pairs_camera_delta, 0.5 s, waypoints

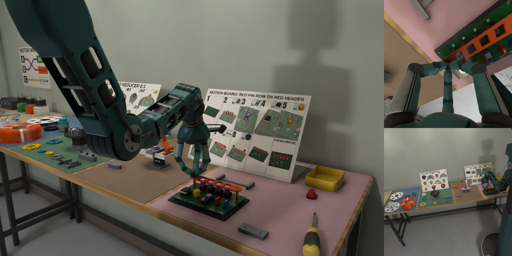R 7 127 928, 2 97 24, -24 24 -94, 10, tips 0 -13 149, 12 7 150, -13 7 150. Base. Camera 414, -2 -97 -24

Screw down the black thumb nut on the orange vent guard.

position x=+0 y=+3 z=+0 rotation rx=-1.7 ry=-52.8 rz=-13.2 grip=+17 thumb thumb_x=+0 thumb_y=-10 thumb_z=+4 index index_x=+7 index_y=+4 index_z=+3 middle middle_x=-7 middle_y=+4 middle_z=+3 | base forward=+0 left=+0 turn_left=+0.1
